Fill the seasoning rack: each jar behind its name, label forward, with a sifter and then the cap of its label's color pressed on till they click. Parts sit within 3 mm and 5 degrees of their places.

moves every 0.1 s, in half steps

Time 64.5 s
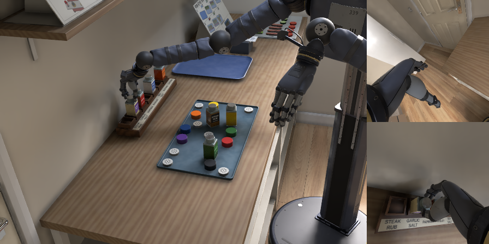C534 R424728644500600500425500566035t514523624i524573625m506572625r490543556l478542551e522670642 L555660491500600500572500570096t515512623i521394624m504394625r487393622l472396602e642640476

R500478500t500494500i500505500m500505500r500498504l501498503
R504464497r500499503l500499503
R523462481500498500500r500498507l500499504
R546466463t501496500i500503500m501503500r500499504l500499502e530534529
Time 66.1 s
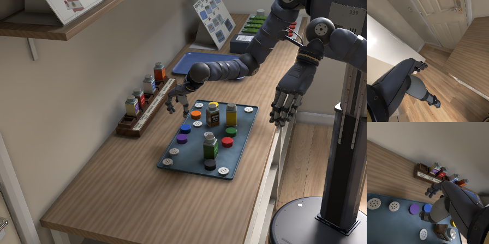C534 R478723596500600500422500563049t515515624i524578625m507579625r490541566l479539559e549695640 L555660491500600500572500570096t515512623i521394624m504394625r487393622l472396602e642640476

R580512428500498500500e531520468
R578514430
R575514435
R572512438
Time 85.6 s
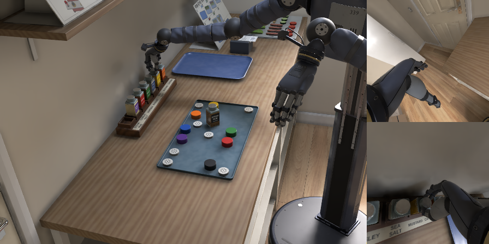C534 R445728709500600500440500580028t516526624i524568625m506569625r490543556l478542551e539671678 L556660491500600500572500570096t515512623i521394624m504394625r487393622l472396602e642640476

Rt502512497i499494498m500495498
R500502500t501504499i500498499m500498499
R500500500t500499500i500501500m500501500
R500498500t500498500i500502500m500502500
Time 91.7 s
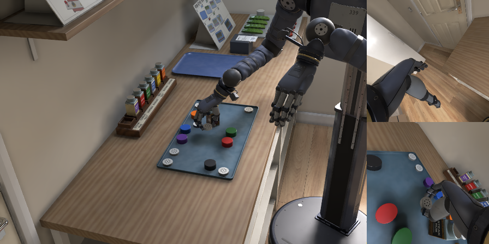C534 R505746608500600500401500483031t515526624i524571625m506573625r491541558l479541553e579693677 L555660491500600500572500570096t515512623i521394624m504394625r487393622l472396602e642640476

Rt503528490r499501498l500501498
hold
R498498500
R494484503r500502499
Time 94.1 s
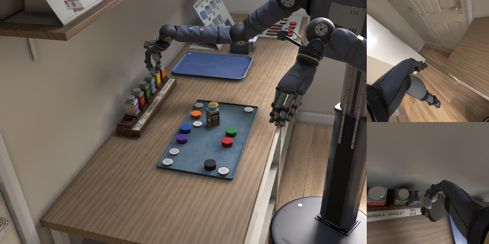C534 R447717690500600500434501575030t517526624i523571625m506572625r490543555l478542551e545677678 L555660491500600500572500570096t515512623i521394624m504394625r487393622l472396602e642640476

R483514593500518502500
R489512580502510502500
R493512562
R496508543
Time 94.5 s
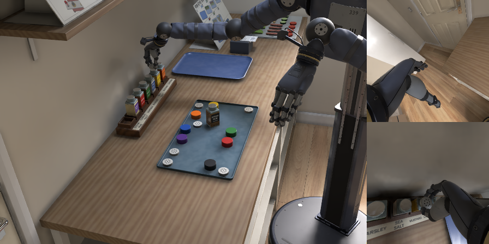C534 R445720706500600500439500579030t517527624i523571625m505572625r490543555l478542551e541672679 L555660491500600500572500570096t515512623i521394624m504394625r487393622l472396602e642640476

R499508525
R500504510t502537483i498480494m500481492
Rt501530489i498484496m500485495
R500500500t501528490i498486496m501486495
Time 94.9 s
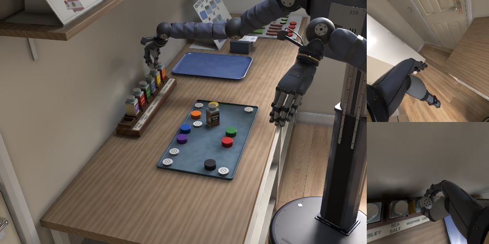C534 R445721708500600500439500579030t516526624i524571625m505572625r490543555l478542551e541671679 L555660491500600500572500570096t515512623i521394624m504394625r487393622l472396602e642640476

Rt501528490
hold
R500508502
R500516502
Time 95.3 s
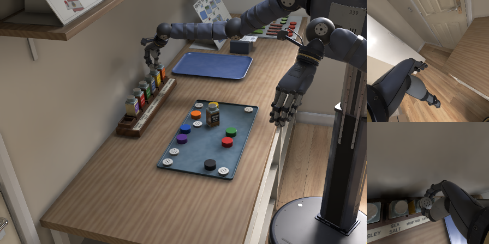C534 R445722709500600500439500579031t516526624i523571625m507572625r490543555l478542551e541671679 L555660491500600500572500570096t515512623i521394624m504394625r487393622l472396602e642640476

R500518500
R500516500
R500516500
R500516500
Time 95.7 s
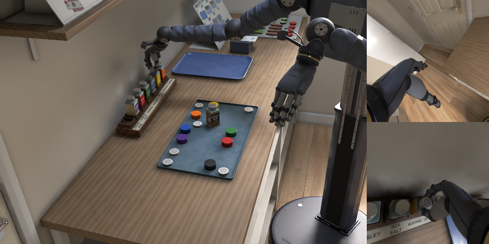C534 R445726709500600500439500579031t515526624i523571625m507572625r490543555l478542551e540672678 L555660491500600500572500570096t515512623i521394624m504394625r487393622l472396602e642640476

R502520500
R502520500
R502524500t503533487i498484496m499484495
R502528500t504537484i498482495m499482493
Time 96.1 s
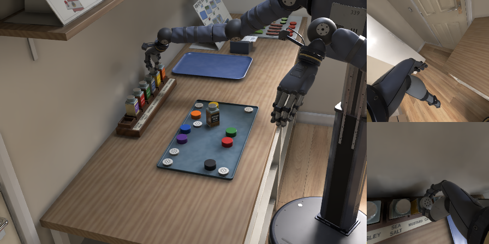C534 R444727708499600501439499579031t515526624i523571625m506572624r490543555l478542551e540672677 L556660491500600500572500570096t515512623i521394624m504394625r487393622l472396602e642640476

R502528500t505541481i498479494m499479492
Rt505540481
hold
hold
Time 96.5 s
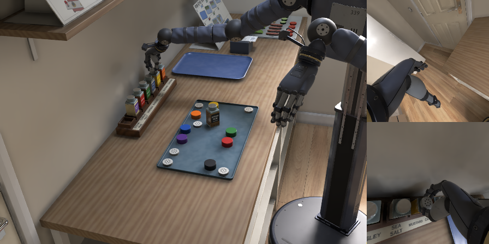C534 R444727708499600501439498579030t515527623i524570625m506572624r490543555l478542551e540672677 L556660491500600500572500570096t515512623i521394624m504394625r487393622l472396602e642640476

R502512502t503531488i497485496m500484495
R502500502t501511497i499495499m500494499
R500500500t500499500i500501500m500501500
R500500500t500498500i500502500m500502500
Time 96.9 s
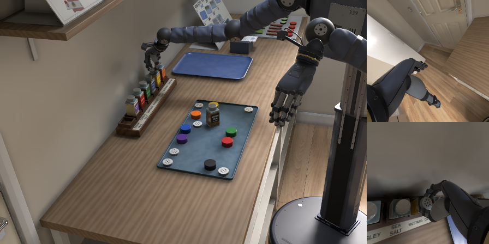C534 R444727709500600500439500579033t515524624i524572625m506574625r490543555l478542551e540672677 L555660491500600500572500570096t515512623i521394624m504394625r487393622l472396602e642640476

R502498500t500498500i500503500m500503500
R502494500t500497500i500504500m500504500
R502480500t500490500i500507500m500507500r500498504l500498504
R506468499500498500500t500492500m500505500l500499503
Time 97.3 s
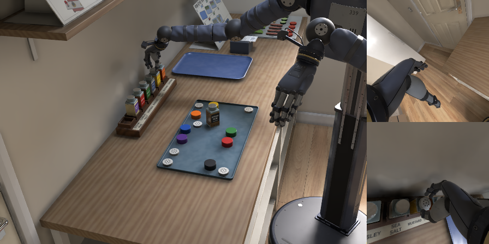C534 R445724708500600500439500579046t515518624i524578625m506580625r490542558l478541552e540672678 L555660491500600500572500570096t515512623i521394624m504394625r487393622l472396602e642640476

R530466498500490500500i499502500m500501500r500498507l501498506
R560470497500478498500t500498500i499500500r500500504l500499503
R586476494498470498500t500499501r500500503l500500502
R600482491498466500500m500499501r500500502l500500502e613524548
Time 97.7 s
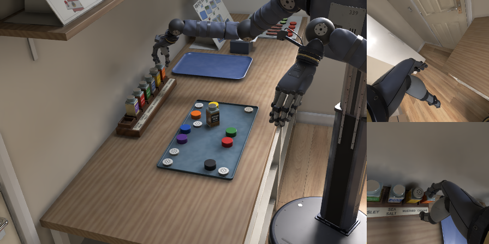C534 R459718707500600500426500568050t515514624i524579625m506579625r490541563l478540556e554676686 L555660491500600500572500570096t515512623i521394624m504394625r487393622l472396602e642640476

R604494489500464500500r500500502
R603504485500462500500r500500502
R602514479500462498500r500500502l501500502
R601518475500462498500
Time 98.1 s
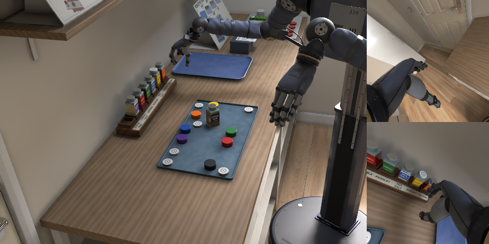C534 R481719703500600501411500545050t515514625i523579625m506579626r490541565l479539559e580680693 L555660491500600500572500570096t515512623i521394624m504394625r487393622l472396602e642640476

R600522471498462500500r500499501
R600522467498464500500
R598522461500464498500e603480505
R593522456500464498500e597470506
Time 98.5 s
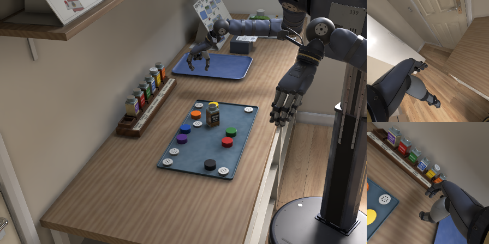C534 R502724696500600501402500519050t515514625i523579625m506579626r490540566l479539560e604678694 L556660491500600500572500570096t515512623i521394624m504394625r487393622l472396602e642640476

R591522452498462500500e591482487
R590524448498462500500e588494471
R587524443498464498500e581484475
R584524439498464498500
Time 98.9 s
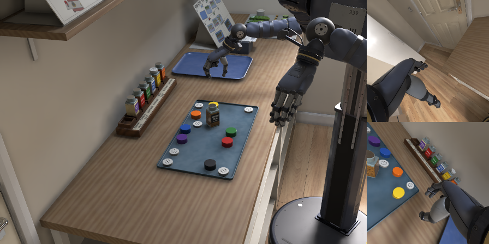C534 R522728684500600500400500491050t515514625i523579625m506579626r490540566l479539560e623675690 L555659491500600500572500570096t515512623i521394624m504394625r487393622l472396602e642640476

R580528438500462500500
R578534436500464500500
R573538435498464498500
R569540434498464498500
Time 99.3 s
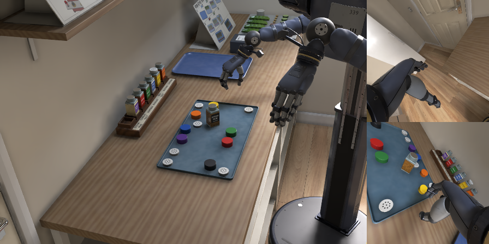C534 R538736670500600501407500464050t515514625i523579625m506579626r490540566l479539560e635667688 L555660491500600500572500570096t515512623i521394624m504394625r487393622l472396602e642640476

R563540433498472500500
R555538437500480500500
R547532446e522494486
R537526456e512488498
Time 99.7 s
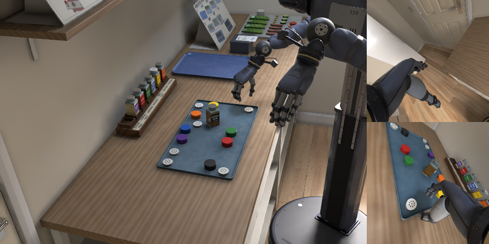C534 R550744657500600501412500453050t515514625i523579625m506579626r490540566l479539560e641664684 L556660491500600500572500570096t515512623i521394624m504394625r487393622l472396602e642640476

R525518469e506490501
R514510479e502496502
R508506490e500498502
Re500498500
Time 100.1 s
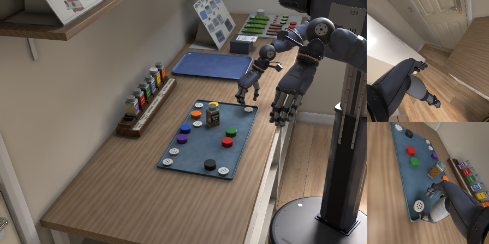C534 R553746654500600501412500453050t515514625i523579625m506579626r490540566l479539560e642663684 L555660491500600500572500570096t515512623i521394624m504394625r487393622l472396602e642640476

R500500500
hold
R500504500
R500524500
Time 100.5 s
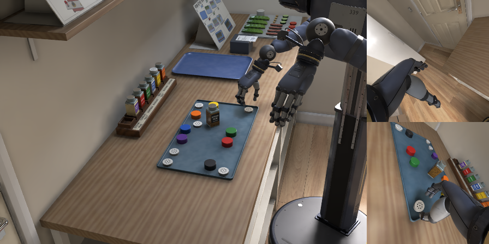C534 R553747654500600501412500453050t515514625i523579625m506579626r490540566l479539560e642663684 L555660491500600500572500570096t515512623i521394624m504394625r487393622l472396602e642640476

R500542500
R498546500
R498538500t500503500i500497500m500497500e487518498
R500526500t500510499i500496500m500495499r500500499l500500499e491512498
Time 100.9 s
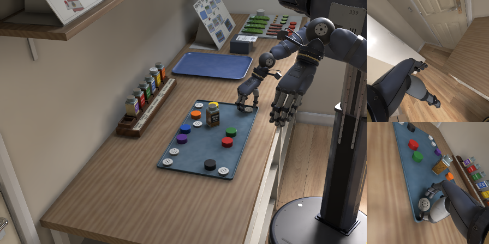C534 R552755654500600500412500453049t515515625i523578625m506578626r490540566l479539560e639667684 L555660491500600500572500570096t515512623i521394624m504394625r487393622l472396602e642640476

R500514500t500502500i500498500m500498500r499500500l500499500e496506499
Rt501511498i500494499m500494498r500500499l500500499e498502500
Rt500497500i500501500m500501500r500500501l500500501e500502500
Rt500496500e502500500
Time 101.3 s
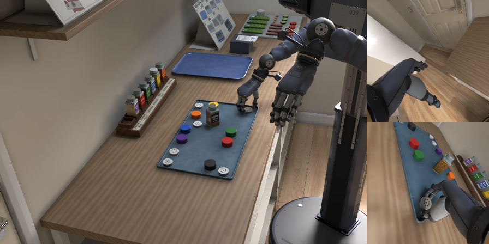C534 R552757653500600500412500453036t516522624i524574625m506573624r490540565l479539559e638668684 L556660491500600500572500570096t515512623i521394624m504394625r487393622l472396602e642640476

Rt500504500i500498500m500498500e502500500
Rt502525494i499488498m500488497r500501498l500500498
Rt504542485i498479495m500480493r500500497l501500497
Rt505542481i498478494m499479492
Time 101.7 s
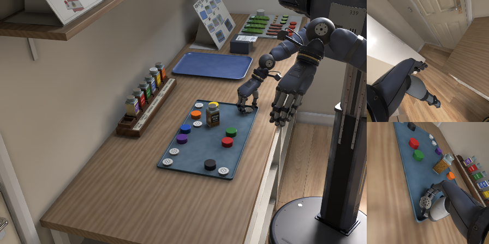C534 R552757654500600500412500453031t516526623i524573625m506571624r490540564l479539558e639668684 L555660491500600500572500570096t515512623i521394624m504394625r487393622l472396602e642640476

Rt504539483i498477493r500500497l501501497
R500490500t503531488i498481495m500484494r500500497e504494499
R502478500t502528490i497482496m501485496l500500498e508490500
R502466500r500500497l500500498e511486502
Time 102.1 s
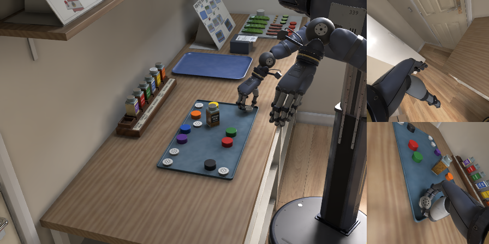C534 R553754654500600500412500453031t516526624i524572625m506571625r490540561l479540555e639667684 L555660491500600500572500570096t515512623i521394624m504394625r487393622l472396602e642640476

R500462500t503529489m500486495l500500498e511484504
R500462500498498500500e509482504
R500470500m500485494r500501497l500501498e507486503
R500482500500500500500e504492501
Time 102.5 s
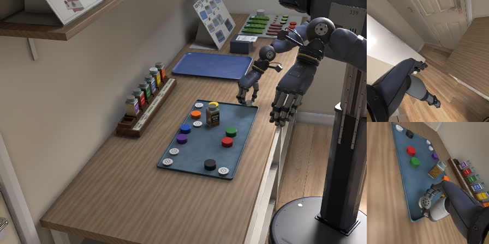C534 R552746653500600500412500453031t516526624i524572625m506570625r490541558l479541553e642663684 L555660491500600500572500570096t515512623i521394624m504394625r487393622l472396602e642640476

hold
Rt502530489r499501499l500501499
hold
R496500501
R484494511r500502499
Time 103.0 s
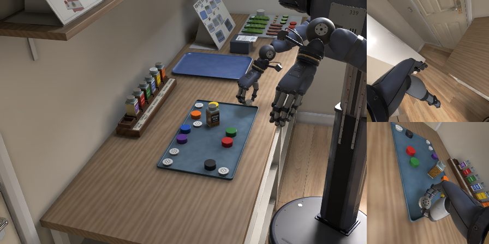C534 R552746654500600500412500453031t516526624i524572625m506570625r490542556l478542551e642663684 L555660491500600500572500570096t515512623i521394624m504394625r487393622l472396602e642640476

R470490522500502500500
R453484533500512500500
R439480542500522500500
R428476550500532500500
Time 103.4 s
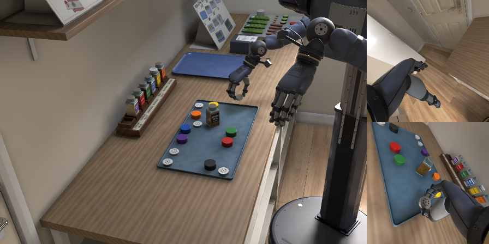C534 R541742662500600500407500463031t516526624i524572625m506570625r490543556l478542551e637666687 L555660491500600500572500570096t515512623i521394624m504394625r487393622l472396602e642640476

R419472558500536500500
R416470561500538500500t502532488i498481495
R414470561502538500500t503536485i498479494m499482493
R414470561502538500500t504540482i498477493m499480492
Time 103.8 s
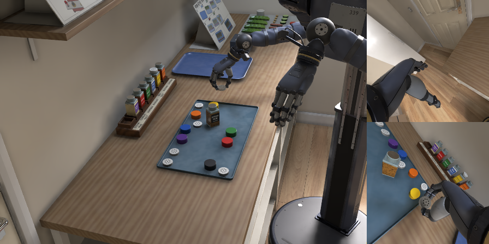C534 R522736675501600500400501491030t515526624i524572625m505570625r490543556l478542551e626677686 L555660491500600500572500570096t515512623i521394624m504394625r487393622l472396602e642640476

R414470561500538502500t505541480i497476492m499479491e431548491
R415472559500538502500
R415472559502538500500
R413470559502538500500
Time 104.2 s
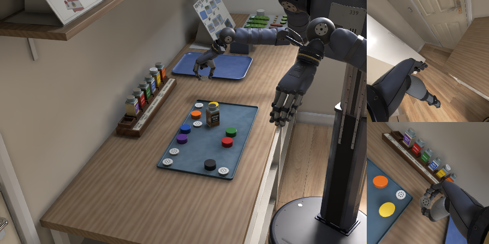C534 R504729688500600499402500520029t515527623i525572625m504569624r490543556l478542551e610685685 L555660491500600500572500570096t515512623i521394624m504394625r487393622l472396602e642640476

R414470561502538500500
R414470561502538500500
R415470559502538500500
R415470559502538502500
